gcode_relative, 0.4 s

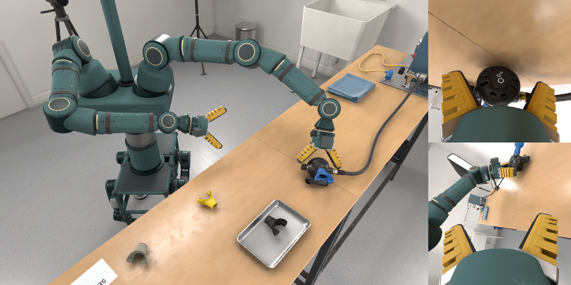R 378 429 132, -9 97 -21, 55 -13 -82, 87. L 475 754 40, 57 -15 -81, 17 98 -6, 87. Camera 1168 414 781, -74 -2 -67, -1 100 -2

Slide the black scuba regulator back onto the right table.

T2 G91 G1 X-29.9 Y7.9 Z63.2 A0.0 B0.0 C0.0 S87.2
